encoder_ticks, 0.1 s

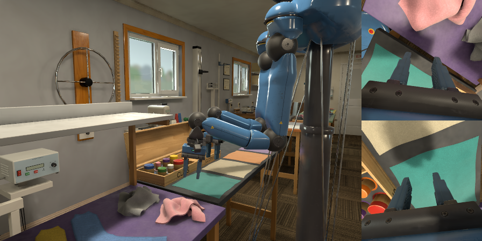R joints -36 -1 112 1 -107 -23, 366 -2 108, 4 6 -100, -86 52 0, 43. L joints 13 -3 114 0 -104 -98, 420 296 105, 10 3 -99, 99 10 11, 42. Torso joints 751. Base. Camera 236 1239 441, 23 -97 -12, -97 -23 -1
1639,2042,3318,2064,825,1791,43,2197,2008,3345,2046,860,937,42,751,0,0,2048

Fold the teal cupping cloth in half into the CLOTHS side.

1622,2043,3302,2062,825,1775,43,2152,2010,3330,2052,854,893,42,751,0,0,2048
